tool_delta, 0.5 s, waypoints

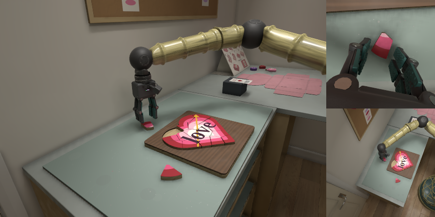R -84 355 749, 1 100 0, -83 1 -56, 51. Camera 417, -2 40 92, 100 4 0

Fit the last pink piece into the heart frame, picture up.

R494501508500499500500
